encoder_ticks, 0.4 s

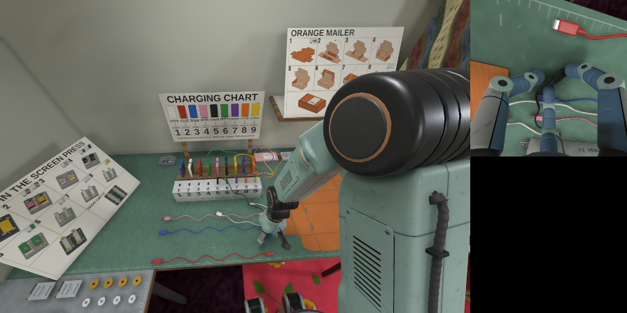R joints -6 20 138 5 14 -70, 288 45 15, -3 4 -100, 33 94 3, 27, tips 0 -15 146, 29 17 147, -13 8 146. Torso joints 244. Base. Camera 55 201 695, 70 -8 -71, -12 -99 0
1978,2279,3616,2110,2212,1252,27,0,-15,146,29,17,147,-13,8,146,244,0,0,2048

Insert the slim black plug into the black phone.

1971,2277,3621,2105,2208,1263,18,0,-9,146,29,17,146,-7,4,147,244,0,0,2048
